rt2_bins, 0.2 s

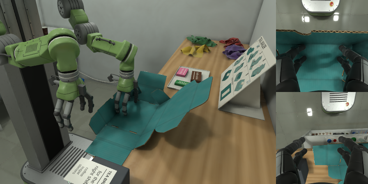R 389 -225 900, 1 0 -100, 2 100 0, 90, tips 18 -53 147, 18 53 147, -18 54 147, -18 -53 147. L 468 17 818, 0 0 -100, 2 100 0, 89, tips 19 53 146, 18 -52 146, -18 -53 146, -18 53 147. Base. Camera 783 -632 1317, -32 80 -51, 92 39 2

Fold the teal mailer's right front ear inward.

0 113 125 107 115 134 128 73 128 128 128 128 128 128 128 128 128 128 128 128 127 128 124 128 128 128 74 128 128 128 128 128 128 128 128 128 128 128 128 128 128 128
